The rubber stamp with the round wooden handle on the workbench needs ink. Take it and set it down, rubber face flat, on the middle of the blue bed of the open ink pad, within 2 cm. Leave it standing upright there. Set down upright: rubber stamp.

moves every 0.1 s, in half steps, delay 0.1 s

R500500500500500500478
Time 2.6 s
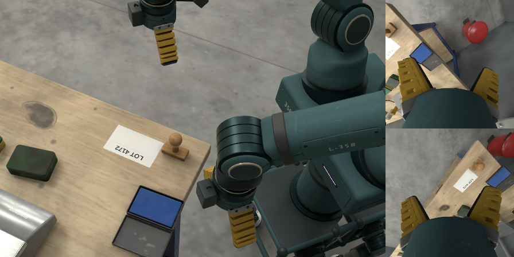C556 R487667416500600500538500407087e553597464 L521675327500600500538500407087e601598333

R503504492
R508508480500498500500
R514518462500494500500
R523530442500490500500
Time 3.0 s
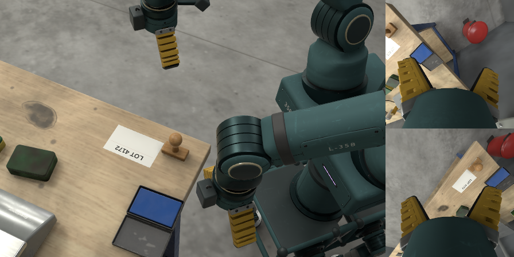C556 R488669413500600500539500408086e553597464 L521675327500600500538500407087e601598333

R527544429500486500500
R530556420500482500500
R527568424500480500500
R524578432500480500500
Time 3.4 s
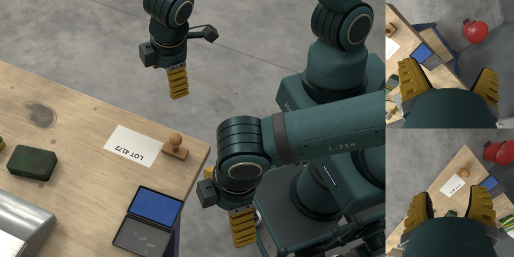C556 R494679398500600500549500413066e548599457 L521675327500600500538500407087e601598333

R522582445498482501500
R516578461498486501500
R512566474498490501500
R505550484500494500500
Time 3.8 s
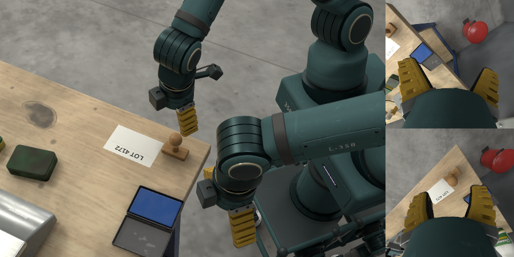C556 R498696388500600500559500419066e541604448 L522675327500600500538500407087e601598333

R501526493
R501510497
hold
hold
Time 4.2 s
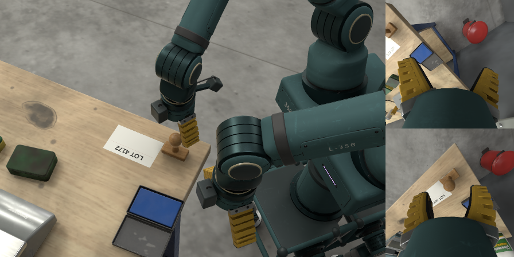C556 R498701386500600500560500420066e538606445 L521675327500600500538500407087e601598333

hold
R499510503
R499522503
R498538501
R499550498
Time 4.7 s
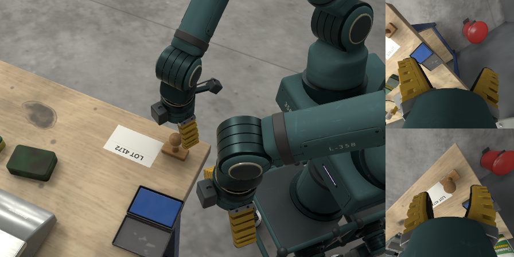C556 R498704386500600500560500420066e537606444 L522675327500600500538500407087e601598333

R500550500
R500544500500498500460
R498532501500500500460
R500524500500500500460
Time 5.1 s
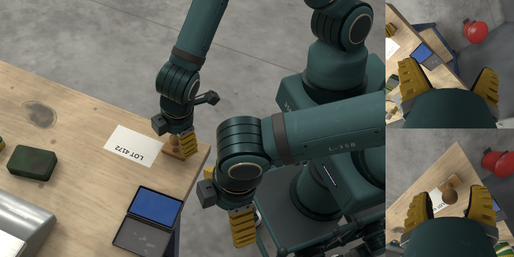C556 R498714386500600500561500420066e533610441 L521675327500600500538500407087e601598333

R500512500
R500504500500500500460
R500500500500500500472
hold
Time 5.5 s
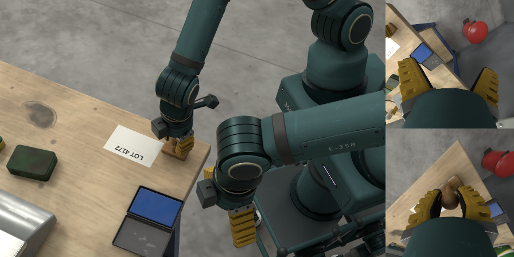C556 R498716386500600500560500420028e532611440 L521675327500600500538500407087e601598333

hold
hold
hold
hold
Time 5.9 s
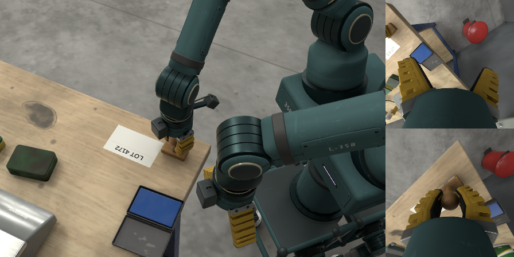C556 R498716386500600500560500420024e532611440 L521675327500600500538500407087e601598333

R500486500
R499468498
R500448496
R498438492
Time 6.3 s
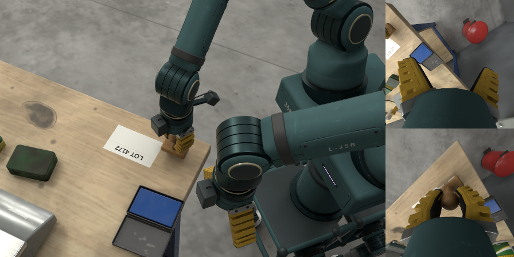C556 R498712386500600500560500420024e533610441 L521675327500600500538500407087e601598333

R497444490500498500500
R496458488
R498480492
hold
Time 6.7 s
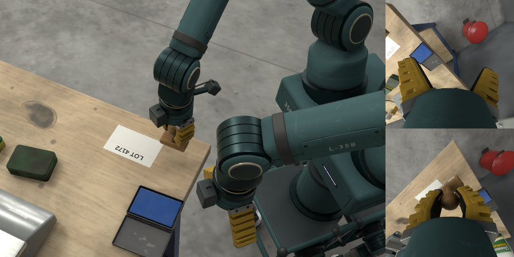C556 R497701384500600500561500421024e537607443 L521675327500600500538500407087e601598333

R500500500
hold
R499500498
R496498488
R494494474
R489492454500498500500
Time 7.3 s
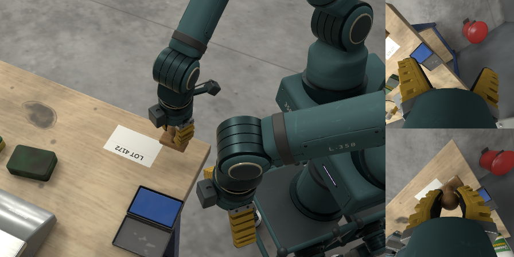C556 R497701383500600500561500421024e537607442 L521675327500600500538500407087e601598333

R484492436
R481494420500496500500
R478500410
R477512404498496501500
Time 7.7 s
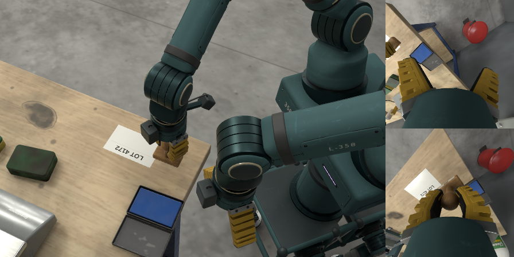C556 R494699370501600500562500422024e534611434 L521675327500600500538500407087e601598333

R479526408498496501500
R483540430499496503500
R489548454
R493542477
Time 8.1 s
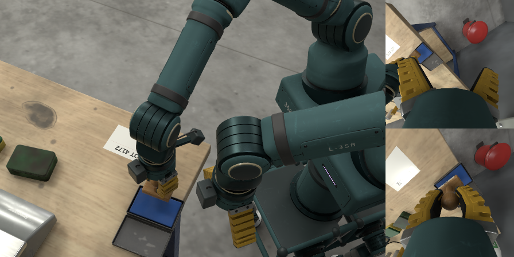C556 R489704352500600500564500423024e529622419 L521675327500600500538500407087e601598333

R498532492
R499524498
R500520500
hold
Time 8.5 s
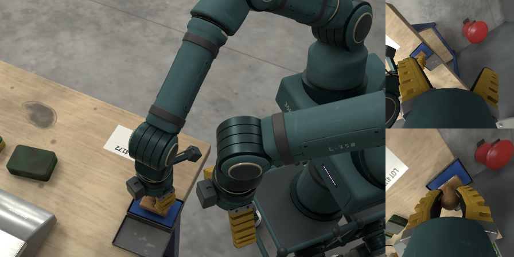C556 R489712349500600500565500424024e527626415 L521675327500600500538500407087e601598333

hold
hold
R501502502500500500540
hold
hold
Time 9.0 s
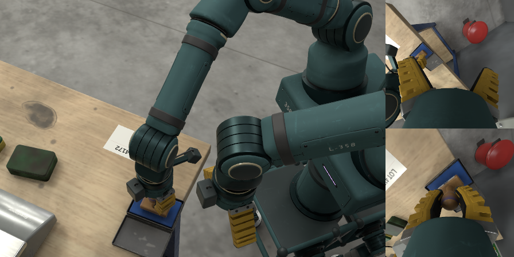C556 R489713349500600500565500424024e527627415 L521675327500600500538500407087e601598333

hold
hold
hold
R500492500
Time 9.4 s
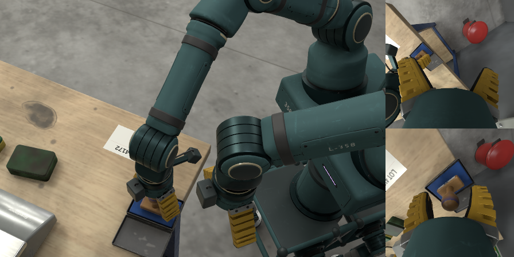C556 R489713349500600500565500424067e527627415 L521675327500600500538500407087e601598333

R498480501e497496508
R499458503
R498436510
R499420521
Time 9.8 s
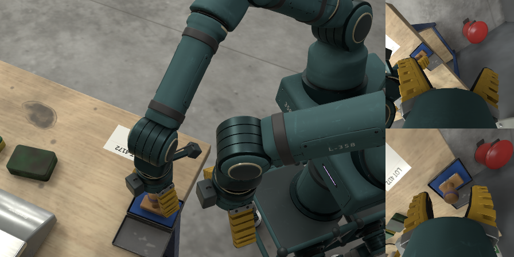C556 R488707350500600500564500424067e527625416 L521675327500600500538500407087e601598333

R496414538
R494422555
R494440563
R494460559
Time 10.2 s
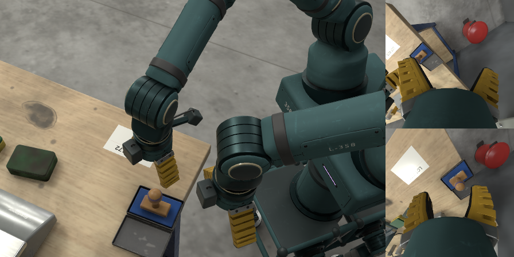C556 R488690359499600499565500424067e531616425 L521675327500600500538500407087e601598333

R495476547
R496490529
R497498513
hold
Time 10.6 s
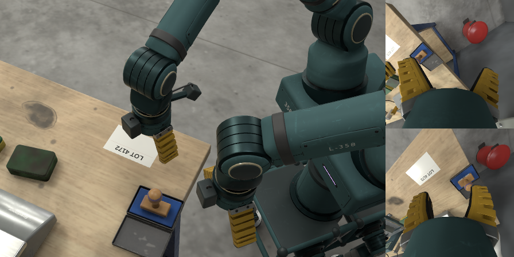C556 R487685367499600500565500424067e533612433 L521675327500600500538500407087e601598333

hold
hold
hold
hold
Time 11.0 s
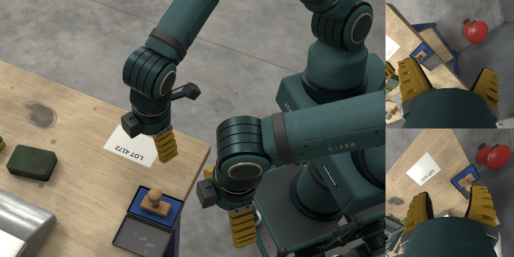C556 R487685367500600500565500424067e533612433 L521675327500600500538500407087e601598333

hold
hold
hold
hold
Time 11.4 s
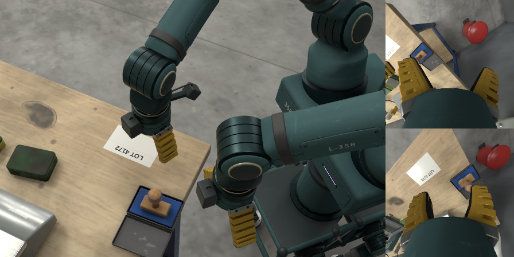C556 R487685367500600500565500424067e533612433 L521675327500600500538500407087e601598333

done
